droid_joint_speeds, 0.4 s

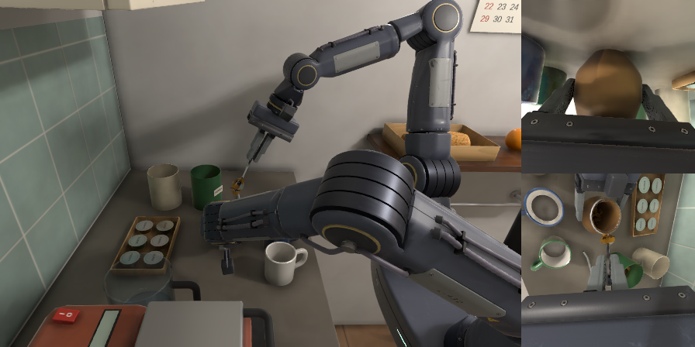R joints 75 3 76 109 -26 46 97, 460 -272 224, 45 6 -89, 89 6 45, 7. L joints -19 66 12 74 32 33 -93, 521 -215 50, 0 -76 -65, 100 0 0, 90. Torso joints 558. Camera 479 435 563, -5 -88 -48, -100 3 3

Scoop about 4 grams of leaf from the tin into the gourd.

[-0.04, -0.60, -0.76, 0.06, 1.06, -0.07, -0.47, 1.00, 0.00, 0.00, 0.00, 0.00, 0.00, 0.00, 0.00, 0.25, 0.000]
